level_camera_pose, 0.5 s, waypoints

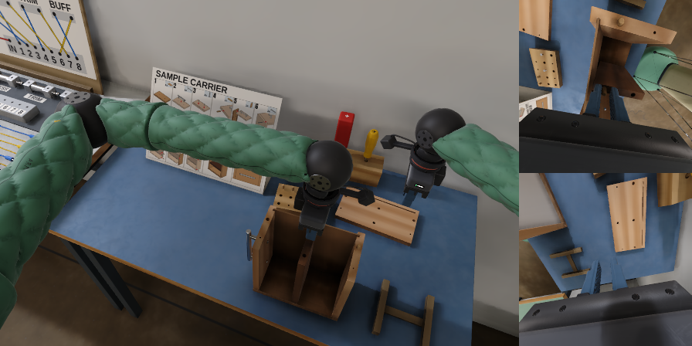R 346 700 521, 1 100 0, 38 0 92, 18. L 114 688 424, 0 100 0, -35 0 -94, 16. Base. Camera 931, 0 76 65, 100 0 0
R587675380501600500538500592018 L529672356500600500465500406016 B500500500

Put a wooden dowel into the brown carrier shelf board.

L529668356500600500465500406016
